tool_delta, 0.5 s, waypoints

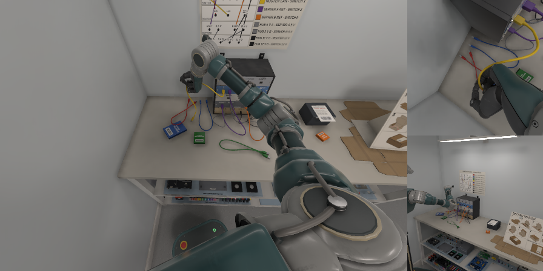R -97 406 580, -83 47 31, 54 82 20, 0, tips 17 42 107, 20 51 108, 6 45 63, -10 43 56, -22 42 51. Base. Camera 632, 0 82 57, 100 0 0

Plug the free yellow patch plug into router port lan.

R470528457500493500500t504520485i504481485m500500500r500500500l501499500 B500500500
